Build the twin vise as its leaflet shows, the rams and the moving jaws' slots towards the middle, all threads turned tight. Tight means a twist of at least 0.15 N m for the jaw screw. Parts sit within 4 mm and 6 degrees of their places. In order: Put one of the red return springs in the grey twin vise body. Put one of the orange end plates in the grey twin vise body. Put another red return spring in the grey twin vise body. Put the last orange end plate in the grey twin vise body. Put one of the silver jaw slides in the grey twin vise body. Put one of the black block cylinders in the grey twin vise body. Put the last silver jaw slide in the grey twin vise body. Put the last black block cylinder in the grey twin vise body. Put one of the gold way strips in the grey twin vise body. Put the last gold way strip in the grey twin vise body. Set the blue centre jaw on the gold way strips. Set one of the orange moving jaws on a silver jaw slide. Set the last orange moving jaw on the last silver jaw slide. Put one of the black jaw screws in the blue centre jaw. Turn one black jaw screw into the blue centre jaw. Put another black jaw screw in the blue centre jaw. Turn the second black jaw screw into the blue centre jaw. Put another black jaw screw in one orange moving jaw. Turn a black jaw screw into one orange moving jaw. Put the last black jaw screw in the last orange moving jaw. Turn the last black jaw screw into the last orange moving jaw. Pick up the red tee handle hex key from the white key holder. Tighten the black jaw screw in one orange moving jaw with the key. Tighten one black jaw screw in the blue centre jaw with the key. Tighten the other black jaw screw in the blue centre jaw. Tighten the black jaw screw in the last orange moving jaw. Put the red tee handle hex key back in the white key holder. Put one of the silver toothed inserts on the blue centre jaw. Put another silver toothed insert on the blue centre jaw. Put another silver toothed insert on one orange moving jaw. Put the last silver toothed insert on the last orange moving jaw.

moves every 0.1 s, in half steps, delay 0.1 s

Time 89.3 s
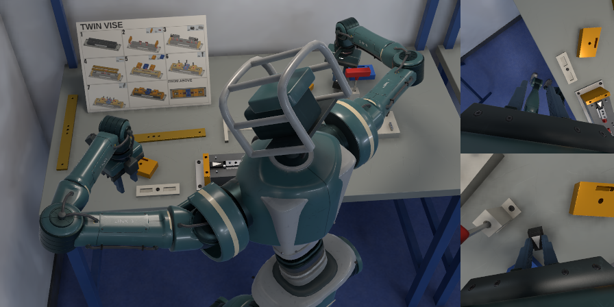C549 R584840634499600501410499543019e618774565 L422814494500600500562500578039e404756421

R435418482502578499500
R410446475500586500500
R402474460500590500500e476484517
R408492442500594500500e482482511
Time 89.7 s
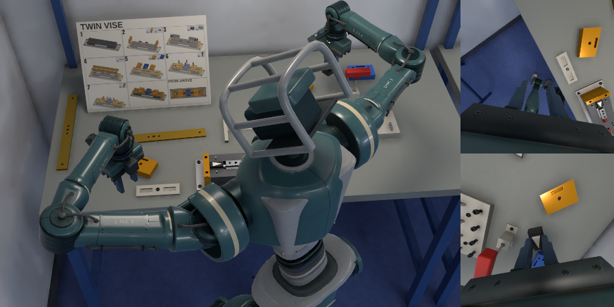C549 R572826630500600502441499581019e615772567 L422814493500600501562500578039e404756421

R425498421500594500500
R445500403500592500500
R463508394501586502500
R476520397501576502500
